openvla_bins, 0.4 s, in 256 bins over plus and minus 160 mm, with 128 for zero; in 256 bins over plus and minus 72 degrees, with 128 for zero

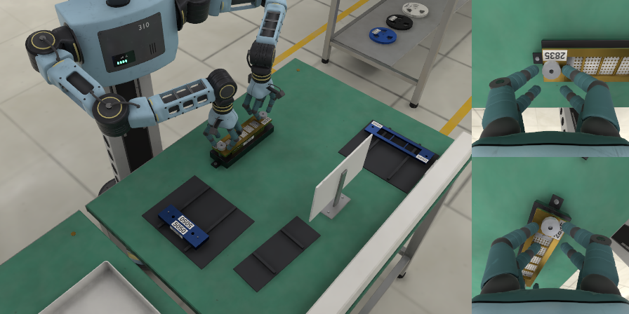R -38 -52 1446, 0 67 74, -95 -23 21, 33, tips 19 -24 131, 19 25 131, -19 25 131, -19 -24 131. L 78 -155 1540, -1 67 74, -69 53 -49, 33, tips 19 24 131, 19 -25 131, -19 -24 131, -19 24 131. Base. Camera 1108, 0 -67 -74

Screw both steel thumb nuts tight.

117 131 126 128 71 66 75 128 128 128 128 128 128 128 128 128 128 128 128 126 136 120 128 72 66 75 128 128 128 128 128 128 128 128 128 128 128 128 128 128 128
